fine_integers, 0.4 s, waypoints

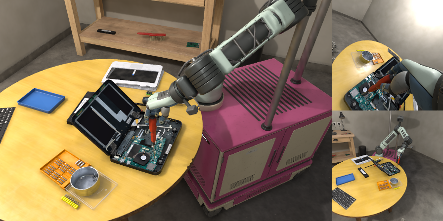R 694 312 961, 8 -9 -99, 85 -52 12, 6, tips 14 33 104, 16 62 108, 5 41 54, -8 32 49, -18 32 45. Camera 917 862 1523, -32 -68 -66, -91 42 0
69363,31176,96069,26397,14752,432,576,1417,3321,10392,1586,6243,10785,500,4070,5392,-808,3178,4937,-1761,3201,4542

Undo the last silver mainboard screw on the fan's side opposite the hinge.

69430,31281,95513,27360,12761,190,0,1480,4480,9948,1592,4966,10582,501,4079,5394,-831,3166,4973,-1793,3200,4631
